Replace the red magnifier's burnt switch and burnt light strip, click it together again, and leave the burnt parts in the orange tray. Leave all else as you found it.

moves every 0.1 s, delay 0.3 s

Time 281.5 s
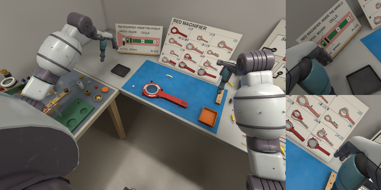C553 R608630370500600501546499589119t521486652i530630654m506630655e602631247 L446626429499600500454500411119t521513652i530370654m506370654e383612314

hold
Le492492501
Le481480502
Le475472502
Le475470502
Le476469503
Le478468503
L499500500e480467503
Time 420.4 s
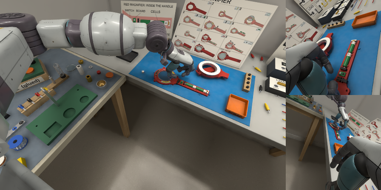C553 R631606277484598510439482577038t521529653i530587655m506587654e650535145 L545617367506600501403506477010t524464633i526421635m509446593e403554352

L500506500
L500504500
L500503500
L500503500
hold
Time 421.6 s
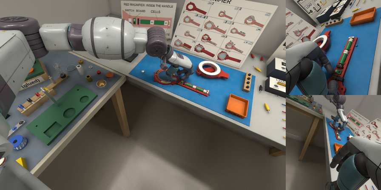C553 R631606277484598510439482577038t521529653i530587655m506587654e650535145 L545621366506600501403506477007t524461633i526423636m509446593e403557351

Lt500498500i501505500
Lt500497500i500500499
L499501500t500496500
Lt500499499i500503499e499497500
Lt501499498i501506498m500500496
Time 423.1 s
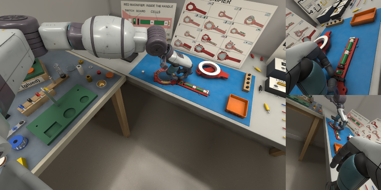C553 R631606277484598510439482577038t521529653i530587655m506587654e650535145 L545620366506600501403506477000t524458633i527429636m509446583e403556352

L499502504
L499501502
Lt500498499i500502500
hold
Lt500499501i500500502m500501512
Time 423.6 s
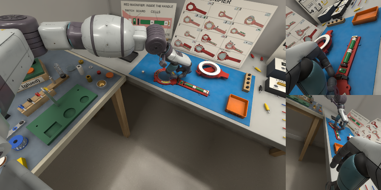C553 R631606277484598510439482577038t521529653i530587655m506587654e650535145 L544620369506600501403506477000t524455632i528433634m509445581e403556351

Lt500497501i500502501
Lt500497501
Lt500502501i499495500
Lt500507500i499490500
Lt500510500i499488500
Lt500510500i499489500
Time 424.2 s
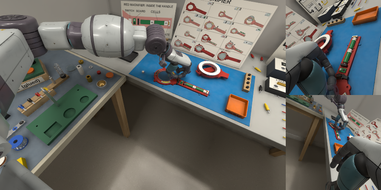C553 R631606277484598510439482577038t521529653i530587655m506587654e650535145 L544620369506600501403506477000t524452633i528434635m509446592e403556351

hold
hold
hold
hold
L500498500
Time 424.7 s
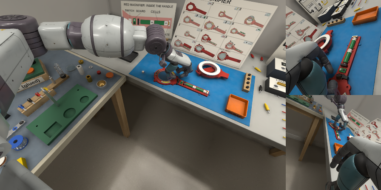C553 R631606277484598510439482577038t521529653i530587655m506587654e650535145 L544620369506600501403506477010t524463633i526420635m509446593e403556351

L500492500500499500500
L499488500500496500500
L498491500499489501500
L497495501499482501500
L496498501499475502500
L495499501499471502500e507504502
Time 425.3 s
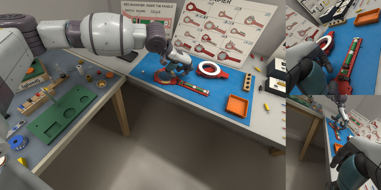C553 R631606277484598510439482577038t521529653i530587655m506587654e650535145 L544618369506600501404506474012t524465633i526419635m509446593e403555351

L496498501499471502500
L496498501499474502500
L497499501500478502500
L497500501501482502500
L498500501500487502500
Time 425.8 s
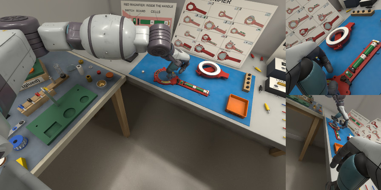C553 R631606277484598510439482577038t521529653i530587655m506587654e650535145 L542616369503600500425502434012t524465633i526419635m509446593e405557352

L499500500500492502500
hold
L500500500
hold
hold
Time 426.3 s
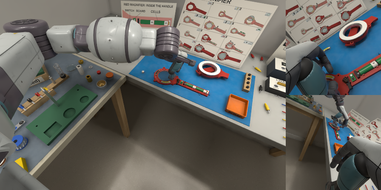C553 R631606277484598510439482577038t521529653i530587655m506587654e650535145 L540616370500600500447500415012t524465633i526419635m509446593e410559353

L501500500500509500500t500497500i500502500e495494499
L503501500500519500500t500498500m500500499
L503501500500527500500t500496499i500503499m500500496
L504502499499531500500t500499500i500502500m499500500
L504500500499533500500t500500499i500502499m499500500e491489499
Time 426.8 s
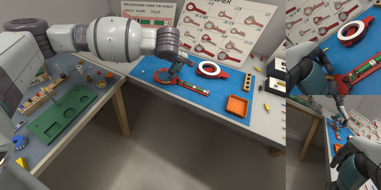C553 R631606277484598510439482577038t521529653i530587655m506587654e650535145 L541616370500600500437500423010t524463633i526420635m509446593e408558353

L505500500499533500500t500502500i500500501m500500502e496488501
L505500500499533499500t500501500i500501500e501490502
L505501500499532499500t500498500i500502500m501500499e506495503
L505500501499527499500t500500501i500501500m500500501
L504500500499520499500t500499500
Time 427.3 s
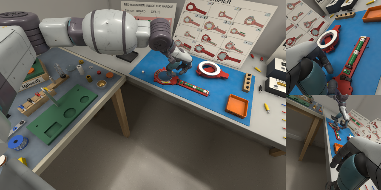C553 R631606277484598510439482577038t521529653i530587655m506587654e650535145 L543616369498600500404499472009t524463633i526422635m508446592e406553353

L502500500499511500500i500499500
L500500500499504500500
hold
hold
L500501497
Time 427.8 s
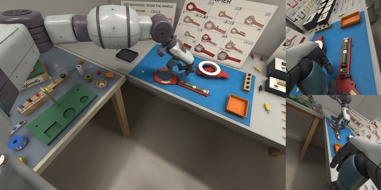C553 R631606277484598510439482577038t521529653i530587655m506587654e650535145 L545616369499600500400499503007t524461633i526422635m508446593e408553354

L500501495
L500502493
L500502492
L500503493
L500504495
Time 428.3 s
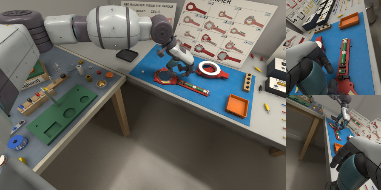C553 R631606277484598510439482577038t521529653i530587655m506587654e650535145 L545617368500600500400500503007t524461633i526422635m508446593e408553354

L500506498
L500507500
L500506500
L500505500
L500503500
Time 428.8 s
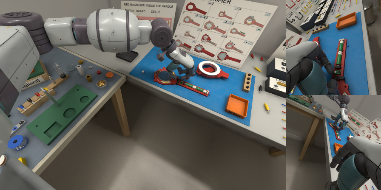C553 R631606277484598510439482577038t521529653i530587655m506587654e650535145 L545619365500600500400500503007t524461633i526422635m508446593e408554353

L500502500
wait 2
L499501501t500497501i500502501
L499500501t500495501i500504501
hold
Lt500496500i501505500
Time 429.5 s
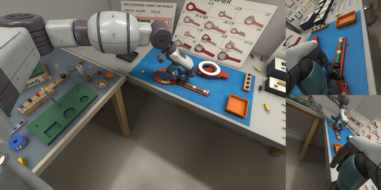C553 R631606277484598510439482577038t521529653i530587655m506587654e650535145 L545621365500600500400500503007t524461633i526422635m508446593e408555353

Lt500497500i501505500
Lt500497500i501505500
Lt500501499i500501499
L500501500t500498498i500502498m500500498
Lt500497497i500503497m500501496
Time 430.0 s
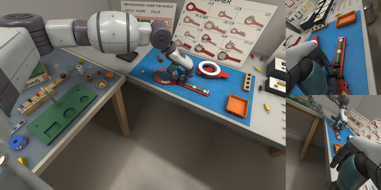C553 R631606277484598510439482577038t521529653i530587655m506587654e650535145 L545621366500600500400500503000t524456634i527428636m508446593e408555353

Li500504498
Lm500500496
Lm500500496
Lm500500496
Lm500500496
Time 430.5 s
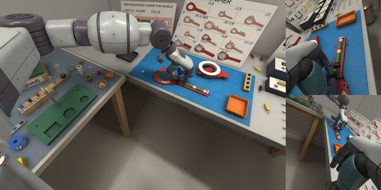C553 R631606277484598510439482577038t521529653i530587655m506587654e650535145 L545621366500600500400500503000t524457633i527429635m508446589e408555353

hold
Lm500500497
Lm500499497
hold
hold
L500499500
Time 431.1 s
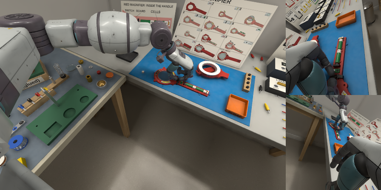C553 R631606277484598510439482577038t521529653i530587655m506587654e650535145 L545621366500600500400500503000t524457633i527429635m509446584e408555353

L500498500
L500497500
L500497501
L500497503
L500497504
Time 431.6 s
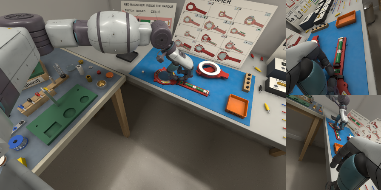C553 R631606277484598510439482577038t521529653i530587655m506587654e650535145 L545620366500600500400500503000t524457633i527429635m509445581e408555353

L501497504
L501498503
L500499502
hold
hold
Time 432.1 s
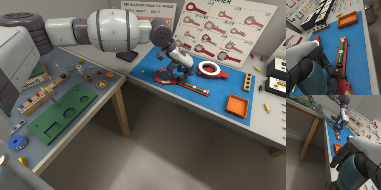C553 R631606277484598510439482577038t521529653i530587655m506587654e650535145 L545619367500600500400500503000t524457633i527429635m509445581e408555354

hold
L501494500e500494501
L503488499500499500500e501491502
L511484497500495500500
L521486493500490500500
L534488490501484500500
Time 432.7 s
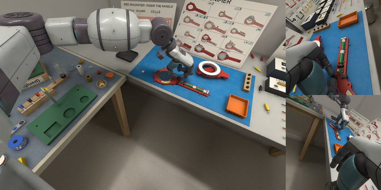C553 R631606277484598510439482577038t521529653i530587655m506587654e650535145 L545617368500600500400500503000t524457633i527429635m509445581e408553354

L544493488501480500500
L551497483500476500500e549503510
L553499478500473500500e557504509
L551500471499472501500e563507506
L548500465498472503500e567508502
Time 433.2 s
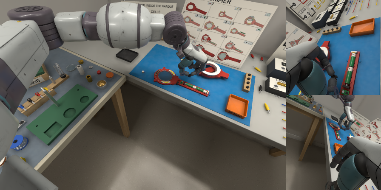C553 R631606277484598510439482577038t521529653i530587655m506587654e650535145 L559611364499600500402499480000t524457633i527429635m509445581e420552357

L541500461497473504500e568506498
L535500459497475505500e565504495
L528502462497478505500e558504493
L523501466498481505500e552503491
L518504472498485505500e543503490
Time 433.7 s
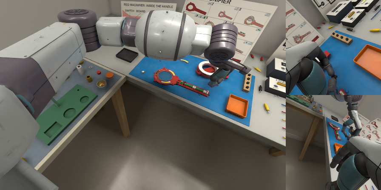C553 R631606277484598510439482577038t521529653i530587655m506587654e650535145 L586611346496600492427492432000t524457633i527429635m509445581e459556359

L514506478498489504500e533504491
L508509487499493503500e519505494
L503511494e509506496
L501507499e502503499
hold
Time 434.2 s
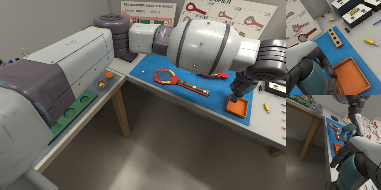C553 R631606277484598510439482577038t521529653i530587655m506587654e650535145 L596613330492599485451483415000t524457633i527429635m509445581e479558355

hold
hold
hold
hold
L500500498
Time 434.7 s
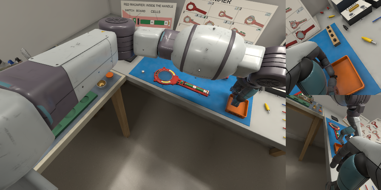C553 R631606277484598510439482577038t521529653i530587655m506587654e650535145 L597615329491599485452483414000t524457633i527429635m509445581e480558354

L501501496500501500500
L502502495
L502503495
L502504495
L501506497
L500507499
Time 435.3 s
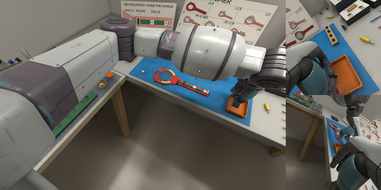C553 R631606277484598510439482577038t521529653i530587655m506587654e650535145 L597616328491599485451483414000t524457633i527429635m509445581e481559354

L500508500
L500507500
L500505500
L500503500
Lt501496499
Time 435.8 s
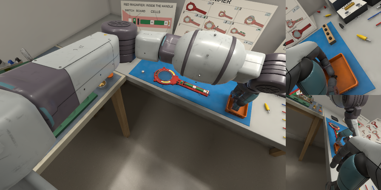C553 R631606277484598510439482577038t521529653i530587655m506587654e650535145 L597619327491598485451483414000t524457633i527429635m509445581e481561353

hold
hold
Lt500498499i500502499
Lt500500499i500501500
Lt500501500i500499500
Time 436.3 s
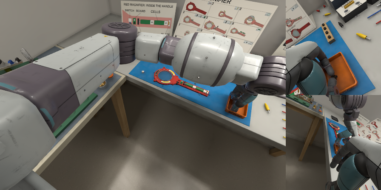C553 R631606277484598510439482577038t521529653i530587655m506587654e650535145 L597620327491599485451483414000t524457634i527429635m509445581e481562353

hold
Lt500502500i500498500
Lt500503500i500496500m500500502
Lt500506500i499493500m500501506
Lt500507500i499492500m500500508
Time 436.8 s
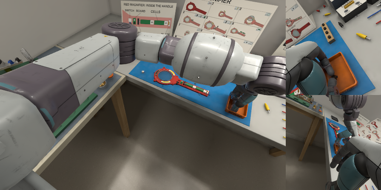C553 R631606277484598510439482577038t521529653i530587655m506587654e650535145 L597620327491599485451483414000t524457633i527428635m509445581e481562353

Lt500505500m500500507
Lm500500506
hold
hold
L500496500
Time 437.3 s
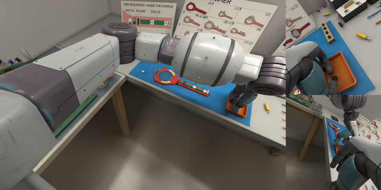C553 R631606277484598510439482577038t521529653i530587655m506587654e650535145 L597620327491599485451483414012t524465633i526420635m509446590e481562353

L500490500
L496484503e495489504
L488481509e486487507
L476482516501500499500e472489510
L464489523502500499500e460493511
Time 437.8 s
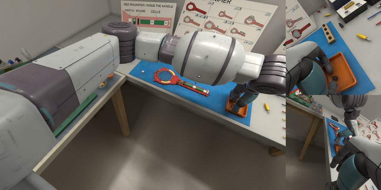C553 R631606277484598510439482577038t521529653i530587655m506587654e650535145 L597618326491599485451483414012t524465633i526419635m509446592e481561353

L456494529502501499500e449495511
L452497532502501499500e443497509
L450499533502500498500e439496506
L449500534502500499500e438495503
L449500534502501499500e437494500
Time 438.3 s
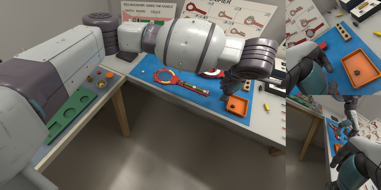C553 R631606277483598510439482577038t521529653i530587655m506587654e650535145 L583611336493599488451486414012t524465633i526419635m509446592e464556358

L449501534502501499500e438496496
L449500534502501499500e440496492
L449500534502500499500e440494489
L450500533502500498500e442494486
L452500532503501498500e445494484
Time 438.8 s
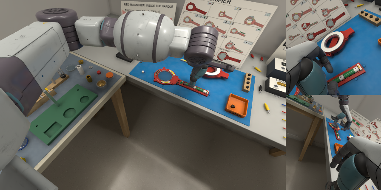C553 R631606277483598510439482577038t521529653i530587655m506587654e650535145 L553611357496600494449492414012t524465633i526419635m509446592e424553358

L456501530e451495483
L461501526502500499500e460493484
L467503522502500499500
L474506517
L482508512
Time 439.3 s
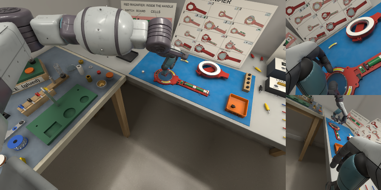C553 R631606277483598510439482577038t521529653i530587655m506587654e650535145 L529611372498600498448497415012t524465633i526419635m509446592e401551351

L491511506
L497510502
L500505501501500500500
hold
hold
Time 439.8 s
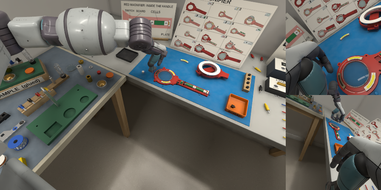C553 R631606277484598510439482577038t521529653i530587655m506587654e650535145 L517615381499600499448499415012t524465633i526419635m509446592e389550346

hold
L503502498t500503500i499497500
L505505496t500507500i499493500
L504506496t500510500i499490500
L502505498i499492500
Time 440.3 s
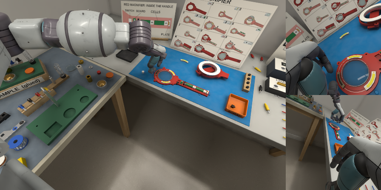C553 R631606277484598510439482577038t521529653i530587655m506587654e650535145 L517616381499600500448500415013t524465633i526418635m509446592e389551346

L500505500t500505500
L499506500
L500507500
L500507500
L500506500
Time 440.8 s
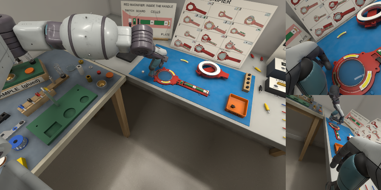C553 R631606277484598510439482577038t521529653i530587655m506587654e650535145 L518619380499600500448500415028t524475633i525408635m509446592e390552346

L500504500
L500503500
hold
hold
Lt500499500i500502500
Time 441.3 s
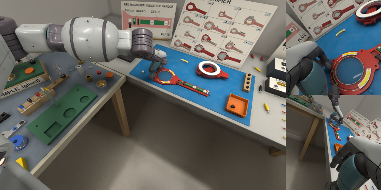C553 R631606277484598510439482577038t521529653i530587655m506587654e650535145 L518622380499600500448500415028t524476633i524408635m509446592e390554346

Lt500496500i500505500
L500501500
Lt500495500i500505500
Lt500499499i500501499
Lt501497499i501503499m500500498
Lm500500496
Lt500496499i500504499
Lt500496499i500504499m500500496
L500499500m500500496
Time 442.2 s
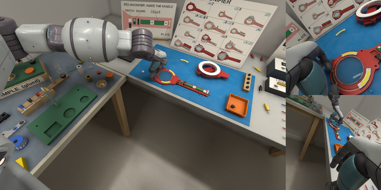C553 R631606277484598510439482577038t521529653i530587655m506587654e650535145 L518622380499600500448500415025t524474633i525411635m509446592e390554346

L500497500t500495499i501505499m500500496
L500494500
L500491500t500494498i501507498m500500497e500493501
L502488500
L505485499t500492498i501508498m500500497
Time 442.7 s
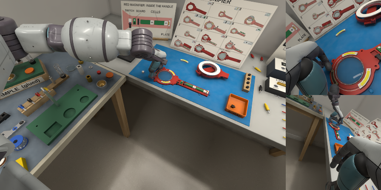C553 R631606277484598510439482577038t521529653i530587655m506587654e650535145 L518621380499600500448500415024t524473634i525411635m509446585e390554346

L515485495m500499497
L526485491
L539488487e537500517
L548492485500499500500m500499498e546502519
L554496482e554504519
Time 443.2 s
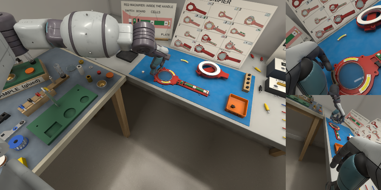C553 R631606277484598510439482577038t521529653i530587655m506587654e650535145 L521615379499600500448500415024t524473634i525412635m509446581e392552347

L557498481e558507516
L557499480e560507513
L557500478e560506510
L555500475501499499500e559504507
L554500472e559505503
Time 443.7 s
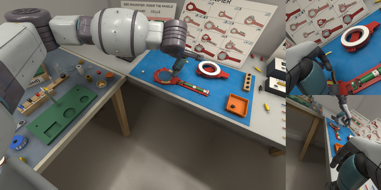C553 R631606277484598510439482577038t521529653i530587655m506587654e650535145 L550611369499600500448499414025t524473634i525412636m509444578e424554358

L551500468e558506499
L547500464500499500500e555505497
L542500461e551505495
L536500458e547506493
L529500460e541504492
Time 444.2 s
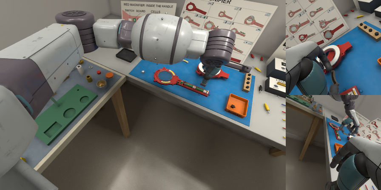C553 R631606277484598510439482577038t521529653i530587655m506587654e650535145 L576611356500600500449500414025t524473634i525412636m509444578e450556359

L524500464e536503491
L520500471e529503492
L516500476e523503493
L510503484e515503495
L506504492
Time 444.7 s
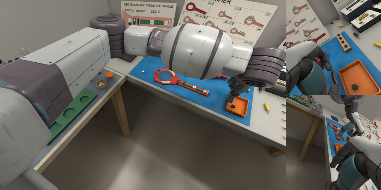C553 R631606277484598510439482577038t521529653i530587655m506587654e650535145 L596611334500600500450500413025t524473634i525412636m509444578e477559355

L502504497
hold
hold
hold
L502500499
